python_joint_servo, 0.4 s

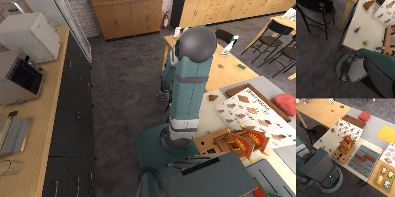R joints 15 22 135 25 95, 404 -59 164, 19 57 -80, -29 -75 -60, 33, tips 15 29 124, 22 76 98, 5 78 104. Torso joints 726. Base. Head -17 58. Camera 6 153 864, 51 -15 -85, -29 -96 0
arm.servo_j([0.262, 0.383, 2.354, 0.429, 1.655])
arm.gripper.move(0.033)
arm.move_thumb(0.015, 0.029, 0.124)
arm.move_index(0.022, 0.076, 0.098)
arm.move_middle(0.005, 0.078, 0.104)
torso.move(0.726)
base.move(0.000, 0.000, 0.000)
head.move(-0.296, 1.012)

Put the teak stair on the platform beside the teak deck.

arm.servo_j([0.263, 0.384, 2.354, 0.427, 1.654])
base.move(0.000, 0.000, -0.083)
